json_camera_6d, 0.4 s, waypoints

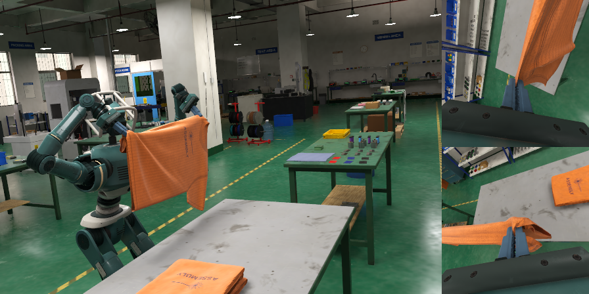R -395 -57 1710, 78 62 9, -23 41 -88, 4. L -118 -172 2230, 60 73 -32, -58 68 45, 3. Base. Camera 1512, -9 -98 -16
{"right": {"position": [-0.395, -0.057, 1.710], "rotation": [0.584, -0.669, -0.459, -0.228, 0.408, -0.884], "gripper": 0.004}, "left": {"position": [-0.118, -0.172, 2.230], "rotation": [-0.550, 0.084, -0.831, -0.581, 0.677, 0.452], "gripper": 0.003}, "base": [0.000, 0.000, 0.000]}

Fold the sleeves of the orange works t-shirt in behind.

{"right": {"position": [-0.426, -0.079, 1.725], "rotation": [0.532, -0.724, -0.440, -0.187, 0.406, -0.895], "gripper": 0.002}, "left": {"position": [-0.147, -0.193, 2.247], "rotation": [-0.570, 0.073, -0.818, -0.526, 0.732, 0.432], "gripper": 0.005}, "base": [0.000, 0.000, 0.000]}
